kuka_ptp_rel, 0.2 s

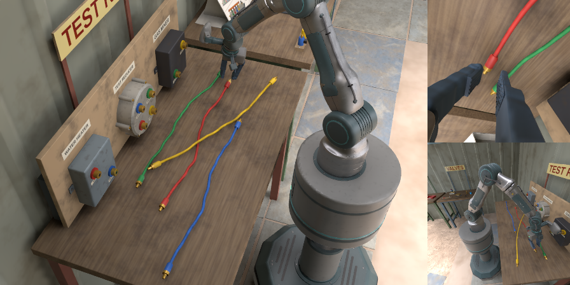R joints 29 30 108 -5 27 52, 537 -288 61, 20 -16 -97, 96 24 16, 29. Torso joints 130. Base. Camera 58 1132 1259, 24 -64 -73, -94 -34 0

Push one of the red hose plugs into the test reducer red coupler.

PTP_REL {A1 -1.29, A2 -0.10, A3 0.45, A4 -5.08, A5 0.26, A6 13.98}
